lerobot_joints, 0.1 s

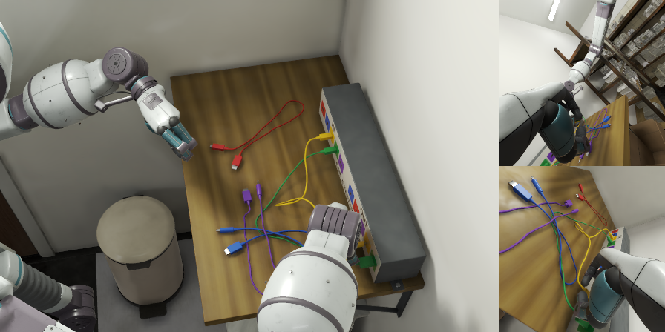R joints 87 40 -93 97 68 -44 -38, 734 -65 40, 44 -18 -88, 1 98 -19, 4, tips 25 41 133, 27 76 136, 9 54 89. L joints -8 21 17 134 90 -66 -67, 421 185 115, 43 -50 -76, -26 73 -63, 6, tips 24 -39 133, 26 -77 135, 9 -55 93. Torso joints 534. Base. Camera 418 -640 1205, 10 58 -81, 98 -18 -1
{"right_j1.pos": 87.1, "right_j2.pos": 39.7, "right_j3.pos": -92.6, "right_j4.pos": 97.0, "right_j5.pos": 68.5, "right_j6.pos": -43.6, "right_j7.pos": -38.2, "right_grip.pos": 3, "right_thumb_x.pos": 24.8, "right_thumb_y.pos": 40.5, "right_thumb_z.pos": 133.1, "right_index_x.pos": 26.5, "right_index_y.pos": 75.6, "right_index_z.pos": 135.6, "right_middle_x.pos": 8.6, "right_middle_y.pos": 53.8, "right_middle_z.pos": 89.3, "left_j1.pos": -7.7, "left_j2.pos": 21.4, "left_j3.pos": 17.2, "left_j4.pos": 133.6, "left_j5.pos": 90.4, "left_j6.pos": -65.8, "left_j7.pos": -66.8, "left_grip.pos": 5, "left_thumb_x.pos": 24.2, "left_thumb_y.pos": -39.4, "left_thumb_z.pos": 133.3, "left_index_x.pos": 26.4, "left_index_y.pos": -77.0, "left_index_z.pos": 135.3, "left_middle_x.pos": 8.8, "left_middle_y.pos": -54.7, "left_middle_z.pos": 93.0, "t1.pos": 533.9, "forward.pos": 0.0, "left.pos": 0.0, "turn_left.pos": 0.0}

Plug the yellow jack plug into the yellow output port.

{"right_j1.pos": 87.0, "right_j2.pos": 39.6, "right_j3.pos": -92.6, "right_j4.pos": 96.9, "right_j5.pos": 68.4, "right_j6.pos": -43.5, "right_j7.pos": -38.2, "right_grip.pos": 1, "right_thumb_x.pos": 23.8, "right_thumb_y.pos": 44.0, "right_thumb_z.pos": 133.1, "right_index_x.pos": 26.5, "right_index_y.pos": 72.1, "right_index_z.pos": 135.6, "right_middle_x.pos": 8.6, "right_middle_y.pos": 54.7, "right_middle_z.pos": 92.7, "left_j1.pos": -7.7, "left_j2.pos": 21.4, "left_j3.pos": 17.2, "left_j4.pos": 133.6, "left_j5.pos": 90.5, "left_j6.pos": -65.8, "left_j7.pos": -66.8, "left_grip.pos": 5, "left_thumb_x.pos": 24.2, "left_thumb_y.pos": -39.5, "left_thumb_z.pos": 133.5, "left_index_x.pos": 26.6, "left_index_y.pos": -76.8, "left_index_z.pos": 135.9, "left_middle_x.pos": 8.8, "left_middle_y.pos": -54.8, "left_middle_z.pos": 93.1, "t1.pos": 533.9, "forward.pos": 0.0, "left.pos": 0.0, "turn_left.pos": 0.0}
